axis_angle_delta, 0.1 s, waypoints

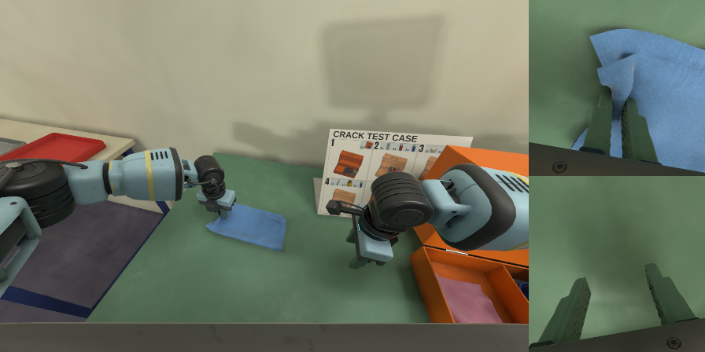R 333 -219 110, 1 1 -100, 97 -24 1, 55. L 503 151 13, -1 -1 -100, -27 -96 1, 11. Base. Head 0 44. Camera 148 0 549, 72 0 -69, 0 -100 0

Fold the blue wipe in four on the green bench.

right position: 0.0 0.1 0.0
left position: -0.3 -0.4 -0.3; rotation: 1.00 0.06 0.04 0.3; gripper: 0.6
base: 0.0 0.0 0.0
head: 0.0 0.1
